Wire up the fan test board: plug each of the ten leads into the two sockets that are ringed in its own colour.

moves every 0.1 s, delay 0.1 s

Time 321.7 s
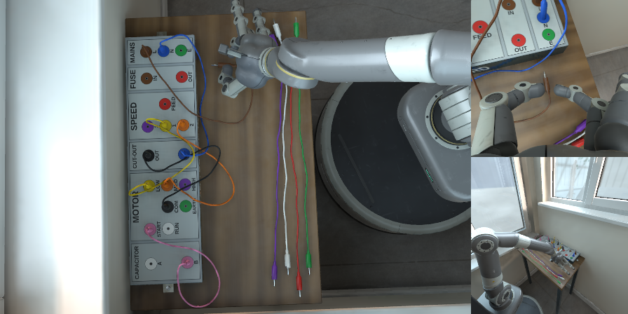C583 R492837344449583525530490595015t500480657i530624657m500518660r470625657e607725310

R500517500
R500512500
R501506500
hold
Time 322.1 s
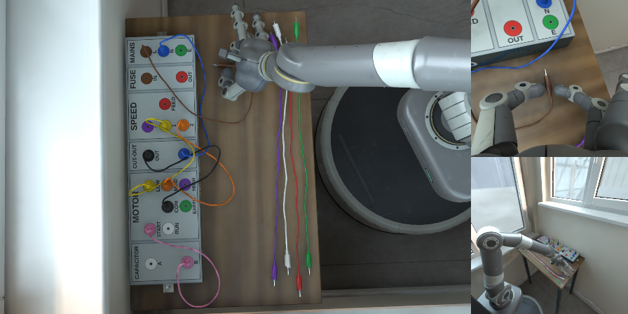C583 R492844344449583525530490595015t500480657i530624657m500518660r470625657e603725309

hold
Rt500504500m500496500
Rt500505500m500495500
Rm500495500
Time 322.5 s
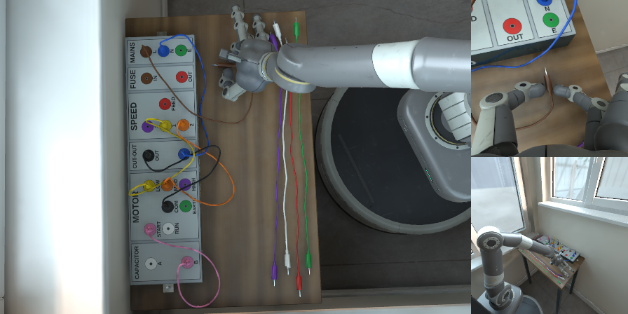C583 R492844344449583525530490595010t500482657i530624657m500515660r470625657e603725309

Rt500504500m500495500
Rt500500499m500497498r500499501
Rt500501498i500496503m500496497r500497502
Rt500503498i500494505m500494497r500496504
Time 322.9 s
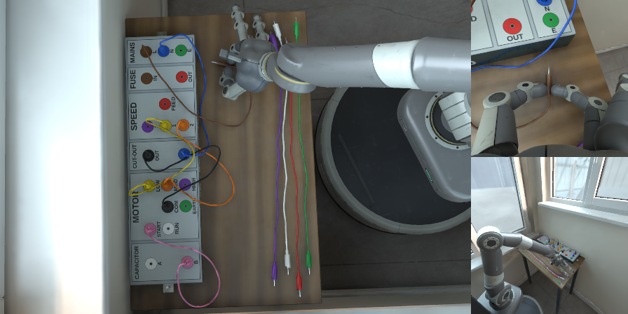C583 R492844344449583525530490595005t500483657i530624658m500512659r470624658e603725309

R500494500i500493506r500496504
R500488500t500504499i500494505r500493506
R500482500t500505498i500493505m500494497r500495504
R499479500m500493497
